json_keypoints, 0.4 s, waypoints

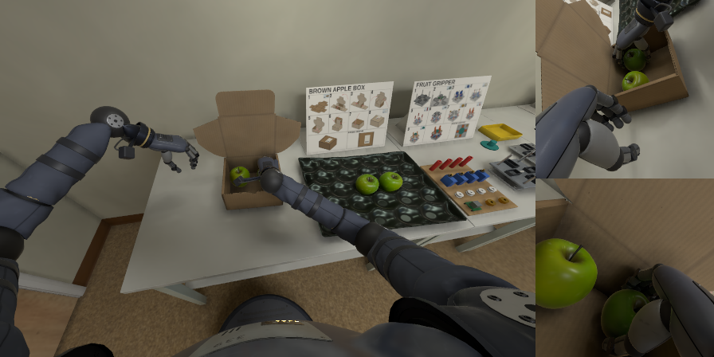R 615 -47 49, 31 0 -95, 95 -1 31, 72, tips 16 3 125, 21 88 125, 4 92 125, -13 90 122, -27 89 109. L 573 220 170, 0 0 -100, -34 94 -1, 30, tips 15 -24 125, 21 -69 125, 4 -70 125, -13 -71 122, -28 -72 109. Camera 127 -9 608, 64 -7 -77, -12 -99 0
{"right": {"points": [577.4, -46.5, 162.6, 571.5, -46.3, 34.3, 658.5, -47.2, 62.9], "thumb": [15.8, 3.3, 124.7], "index": [21.1, 88.2, 125.3], "middle": [3.9, 91.6, 125.2], "ring": [-12.9, 90.5, 121.8], "little": [-27.4, 88.9, 109.3]}, "left": {"points": [572.5, 220.2, 290.0, 564.3, 243.4, 169.8, 581.6, 196.1, 170.1], "thumb": [14.6, -24.2, 124.8], "index": [20.6, -69.4, 125.3], "middle": [4.5, -69.6, 125.0], "ring": [-12.8, -70.8, 121.6], "little": [-27.6, -72.3, 109.3]}}

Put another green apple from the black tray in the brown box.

{"right": {"points": [578.4, -46.5, 169.5, 570.7, -46.4, 40.6, 661.1, -47.3, 70.3], "thumb": [15.7, 2.3, 124.7], "index": [21.2, 89.4, 125.3], "middle": [3.9, 95.1, 125.2], "ring": [-12.9, 91.9, 121.8], "little": [-27.1, 89.5, 109.6]}, "left": {"points": [572.5, 220.0, 290.0, 564.3, 242.9, 169.9, 581.5, 196.2, 170.1], "thumb": [14.8, -24.2, 124.8], "index": [20.6, -69.5, 125.4], "middle": [4.5, -69.7, 125.0], "little": [-27.8, -72.0, 109.2]}}
